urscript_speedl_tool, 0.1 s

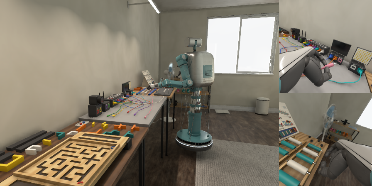R 605 248 2871, -41 91 11, 26 0 96, 9, tips 18 30 106, 18 64 108, 6 43 74. L 98 321 2038, -57 52 63, 78 12 61, 1, tips 18 -34 107, 19 -55 109, 7 -45 63. Base. Camera 436, 0 18 98, 100 0 0

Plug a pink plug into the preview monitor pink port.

speedl(in_tool([0.000, 0.000, 0.000, 0.00, 0.00, 0.00]), a=5) # right
rq_move(231) # right
set_thumb([0.000, 0.000, 0.000]) # right
set_index([0.000, 0.000, 0.000]) # right
set_middle([0.000, 0.000, 0.000]) # right
speedl(in_tool([0.029, -0.048, 0.078, 0.62, -0.18, -0.25]), a=5) # left
rq_move(255) # left
set_thumb([0.000, 0.000, 0.000]) # left
set_index([0.000, 0.000, 0.000]) # left
set_middle([0.000, 0.000, 0.000]) # left
set_base([0.000, 0.000, 0.00])
